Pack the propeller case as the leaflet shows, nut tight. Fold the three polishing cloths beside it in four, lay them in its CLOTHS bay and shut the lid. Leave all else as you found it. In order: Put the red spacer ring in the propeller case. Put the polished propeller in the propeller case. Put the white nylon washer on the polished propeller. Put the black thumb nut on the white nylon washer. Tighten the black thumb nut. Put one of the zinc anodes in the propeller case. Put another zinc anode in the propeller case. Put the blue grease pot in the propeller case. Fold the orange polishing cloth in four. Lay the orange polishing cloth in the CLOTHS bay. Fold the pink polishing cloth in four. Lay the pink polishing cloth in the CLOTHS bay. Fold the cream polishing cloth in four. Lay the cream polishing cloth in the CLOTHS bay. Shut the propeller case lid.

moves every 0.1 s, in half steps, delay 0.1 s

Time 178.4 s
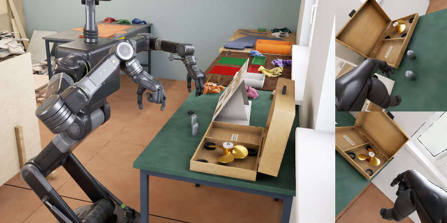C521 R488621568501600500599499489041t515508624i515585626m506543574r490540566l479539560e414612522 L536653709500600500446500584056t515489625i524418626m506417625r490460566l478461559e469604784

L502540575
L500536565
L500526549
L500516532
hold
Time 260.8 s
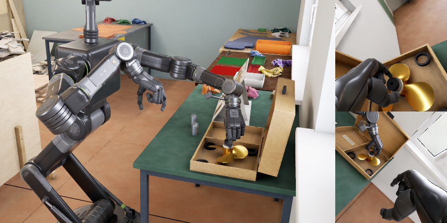C521 R488621567500600500599500489041t515508624i515585626m506543574r490540566l479539560e415612522 L565668595500600501501499600026t515482625i515425626m507456574r490460566l479461560e516612676

hold
L499500503
hold
hold
hold
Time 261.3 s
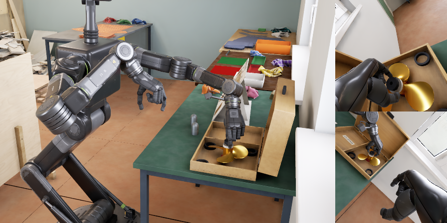C521 R488621567500600500599500489041t515508624i515585626m506543574r490540566l479539560e415612522 L565669595500600501501499600026t515482625i515425626m507456574r490460566l479461560e516612676

L499498503
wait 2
L497496503
L497494503
hold
L499494503
L499494503
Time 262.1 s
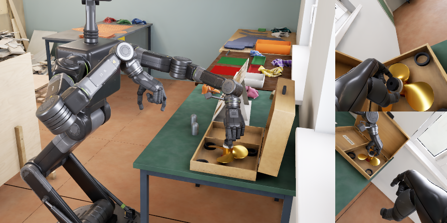C521 R488621567500600500599500489041t515508624i515585626m506543574r490540566l479539560e415612522 L565668595500600501501499600026t515482625i515425626m507456574r490460566l479461560e516612676

L499492503
hold
hold
hold
Lt500496500i500504500
Lt500494500i500506500
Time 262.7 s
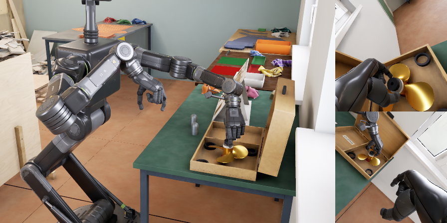C521 R488621567500600500599500489041t515508624i515585626m506543574r490540566l479539560e415612522 L565668595500600501501499600026t515482625i515425626m507456574r490460566l479461560e517612676

Lt500494500i500506500
Lt500495500i500506500
Lt500498500i500506500
Li500502500
Lt500494498i501507498r500500499l500500499
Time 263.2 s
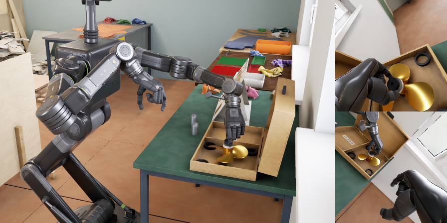C521 R488621567500600500599500489041t515508624i515585626m506543574r490540566l479539560e415612522 L565668595500600501501499600018t515477625i515431626m507456574r490460566l479461560e517612676

Lt501489498i502511497m500500497r500500497l500500497
Lt501486497i502514496l501500497
Lm500500497r500500497
Lt501486497m500500497r500500497l501499497
Lm500500497
Lm500500497r500500497
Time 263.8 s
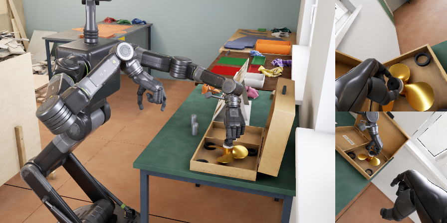C521 R488621567500600500599500489041t515508624i515585626m506543574r490540566l479539560e415612522 L565668595500600501501499600016t515475624i515433625m507456570r490460562l479461556e517612676

Lm500500497r500500497l500500498
hold
Lm500500497r499499498l500500498
hold
Lm500500497r499499498l500499499
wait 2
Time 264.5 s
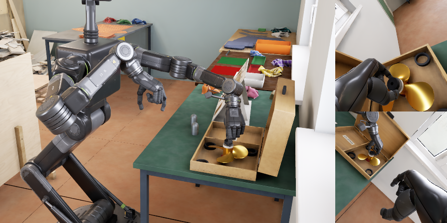C521 R488621567500600500599500489041t515508624i515585626m506543574r490540566l479539560e415612522 L565668595500600501501499600016t515475624i515433625m507456565r490459558l479460552e517612676

Lt500493499i501507499
Lt501500500i501500500m500500501r500500501
Lt500501500i500499500
Lt500502500i500498500
Lt500502500i500498500
Lt500503500i500498500
Li500497500
Lt500501500m500501505r500501504l500501504
Lm500501507l500501503
Lm499501507
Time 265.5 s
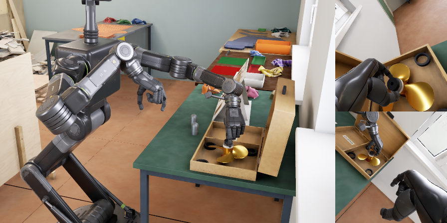C521 R488621567500600500599500489041t515508624i515585626m506543574r490540566l479539560e415612522 L565668595500600501501499600022t515480625i515427626m507457566r490460559l478460554e517612676

Lm499500505r500500502l500500502
Lm499499504r500500502
Lm500500502r500500502
Lm500499502r500500502l500500502
Lm500500501r500500502
Lr500500502
L499498503500498500500r500500502l501500501
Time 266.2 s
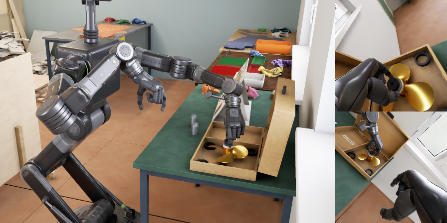C521 R488621567500600500599500489041t515508624i515585626m506543574r490540566l479539560e415612522 L565668595500600501501499600023t515479625i515427626m506457574r490460564l478460558e517612676

L499498503500484500500l501500501
L499498503500470500500
L497496503500460500500
L497496503500458500500l500501501
L499498503499456498500
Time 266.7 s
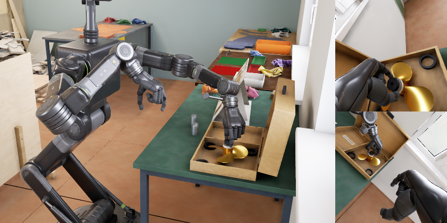C521 R488621567500600500599500489041t515508624i515585626m506543574r490540566l479539560e415612522 L565668596500600501480499598022t515479625i515427626m506457574r490460566l479460559e519611682

L499498503499450498500
L499498503498442501500
L499496503498436501500
L498498501500434500500
L498496501500432500500
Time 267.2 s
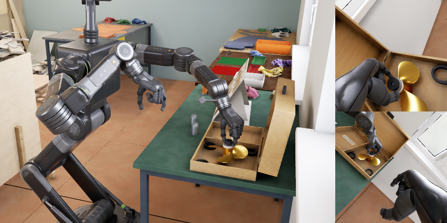C521 R488621567500600500599500489041t515508624i515585626m506543574r490540566l479539560e414612522 L565668596500600501437499578022t515479625i515427626m506457574r490460566l478461560e521605686

L498496501500436500500
L498496501500458500500
L498498501500482500500
hold
L499498503
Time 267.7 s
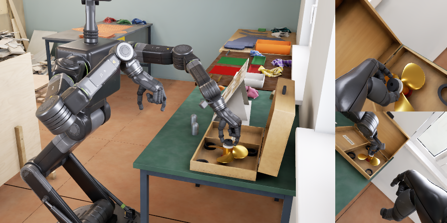C521 R488621567500600500599500489041t515508624i515585626m506543574r490540566l479539560e415612522 L565668595500600501414499550022t515479625i515427626m506457574r490460566l478461560e519601681

hold
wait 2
Lt500494500i500507500
hold
Lt500494500i500507500
Lt500500499i500507500
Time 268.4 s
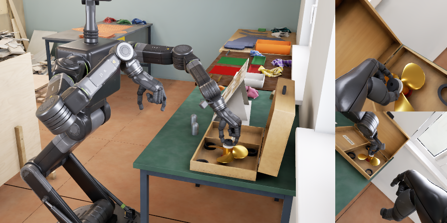C521 R488621567501600500599499489041t515508624i515585626m506543574r490540566l479539560e415612522 L565668595500600501414499551018t515477625i515431626m506457574r490460566l478461560e519601681

Lt500495499i500506499
Lt501490498i501510497m500500498r500499498l501499498
Lt501484496i502514495m500500497r500500497
Lm500500497l501500497
Lt501484496i502514496m500500497r500500497l501500497
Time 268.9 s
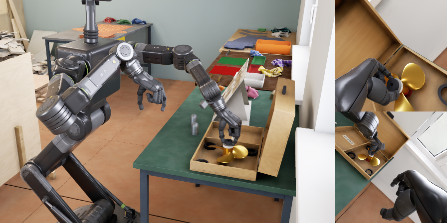C521 R488621567500600500599500489041t515508624i515585626m506543574r490540566l479539560e415612522 L565668595500600501414499551016t515477625i515434626m506457573r490460564l479461558e519601681

Lm500500497r500500497
Lt501485497m500500497r500500497l500500498
Lm500500497r500500497l500500498
hold
Lm500500497r500499497l500499498
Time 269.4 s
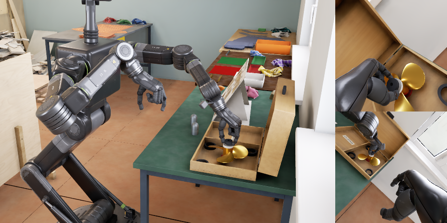C521 R488621567500600500599500489041t515508624i515585626m506543574r490540566l479539560e415612522 L565668595500600501414499551016t515476624i515434625m506456568r490460560l479461554e519601681

hold
Lm500500497l500499498
hold
Lm500499498r500499499l500499499
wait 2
L499496503500506500500m500499499r499499499l500499499
L499498503500520500500
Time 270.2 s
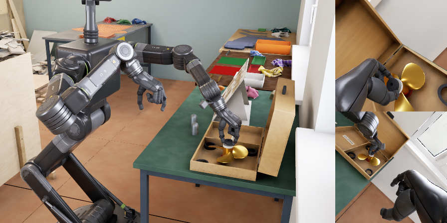C521 R488621567500600500599500489041t515508624i515585626m506543574r490540566l479539560e415612522 L565668595500600501414499551016t515476625i515434625m506456563r490458557l478459552e519601681

L499498503498530501500
L499496503497534499500
L499496503498534501500
L498498501500534500500t496485496r500499500
L498498501500534500500
